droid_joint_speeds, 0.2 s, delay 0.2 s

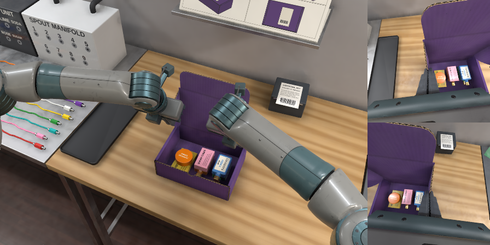R joints 112 26 -96 94 -96 82 -111, 725 -101 1023, 47 0 -88, 0 -100 0, 2. L joints 122 25 -110 96 91 -73 74, 716 109 1023, 47 3 -88, 7 -100 0, 2. Torso joints 566. Base. Camera 111 -246 1785, 60 31 -74, 44 -90 -2

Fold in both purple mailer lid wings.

[-0.09, 0.12, -0.18, 0.66, -0.92, 0.00, 0.70, 1.00, -0.07, 0.03, -0.16, 0.64, -1.03, -0.13, 0.92, 1.00, 0.000, 0.000, 0.000, 0.00]
